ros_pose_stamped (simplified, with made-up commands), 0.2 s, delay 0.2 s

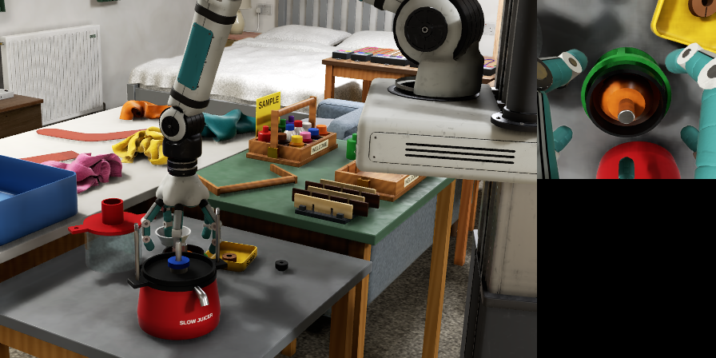R 530 -172 86, 0 0 -100, -68 73 0, 117, tips 0 -67 147, 63 -21 147, 39 54 147, -39 54 147, -63 -21 146. Base. Camera 100 1291 712, 16 -94 -31, -98 -18 3
pose: {position: {x: 0.5305, y: -0.1721, z: 0.0861}, orientation: {x: 0.368, y: -0.930, z: 0.000, w: 0.002}}
gripper: {position: 0.1173}
thumb: {thumb_x: 0.0000, thumb_y: -0.0668, thumb_z: 0.1469}
index: {index_x: 0.0632, index_y: -0.0206, index_z: 0.1466}
middle: {middle_x: 0.0392, middle_y: 0.0537, middle_z: 0.1467}
ring: {ring_x: -0.0392, ring_y: 0.0540, ring_z: 0.1470}
little: {little_x: -0.0631, little_y: -0.0206, little_z: 0.1465}
base: {forward: 0.0000, left: 0.0000, turn_left: 0.000}

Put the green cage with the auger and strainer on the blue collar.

pose: {position: {x: 0.5302, y: -0.1722, z: 0.0479}, orientation: {x: 0.368, y: -0.930, z: 0.001, w: 0.001}}
gripper: {position: 0.1181}
thumb: {thumb_x: 0.0000, thumb_y: -0.0671, thumb_z: 0.1468}
index: {index_x: 0.0635, index_y: -0.0207, index_z: 0.1466}
middle: {middle_x: 0.0393, middle_y: 0.0541, middle_z: 0.1467}
ring: {ring_x: -0.0397, ring_y: 0.0549, ring_z: 0.1469}
little: {little_x: -0.0641, little_y: -0.0208, little_z: 0.1464}
